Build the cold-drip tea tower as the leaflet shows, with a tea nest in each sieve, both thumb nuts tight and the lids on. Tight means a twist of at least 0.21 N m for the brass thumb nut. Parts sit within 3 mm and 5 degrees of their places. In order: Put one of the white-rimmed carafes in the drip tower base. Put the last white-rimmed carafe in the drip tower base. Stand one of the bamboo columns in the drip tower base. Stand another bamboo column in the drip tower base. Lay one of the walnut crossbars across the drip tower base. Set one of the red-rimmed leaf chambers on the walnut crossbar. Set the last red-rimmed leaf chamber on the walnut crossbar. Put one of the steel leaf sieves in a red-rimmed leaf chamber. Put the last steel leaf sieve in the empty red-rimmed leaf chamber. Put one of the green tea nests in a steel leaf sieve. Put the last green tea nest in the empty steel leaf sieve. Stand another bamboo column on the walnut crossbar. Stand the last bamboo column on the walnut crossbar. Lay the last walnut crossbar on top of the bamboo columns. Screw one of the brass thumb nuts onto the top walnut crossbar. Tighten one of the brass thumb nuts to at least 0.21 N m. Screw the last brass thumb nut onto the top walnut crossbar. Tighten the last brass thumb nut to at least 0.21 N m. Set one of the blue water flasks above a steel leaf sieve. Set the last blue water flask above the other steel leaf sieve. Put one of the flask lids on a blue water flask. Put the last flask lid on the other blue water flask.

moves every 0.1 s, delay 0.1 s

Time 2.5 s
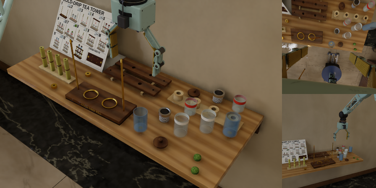C539 R492660479500600500579500439176e453504394

hold
B504500504
B516500516
B531500531
B544499543
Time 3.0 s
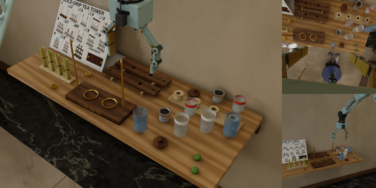C539 R488660488500600501582501442176e452503401

B551497551
B553495554
B551494551
B543493544
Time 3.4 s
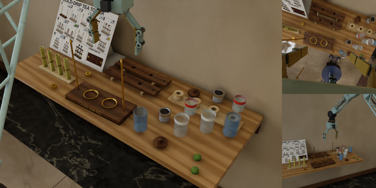C539 R470660516501600500590499456176e448504425

B531494532
B515497517
hold
hold
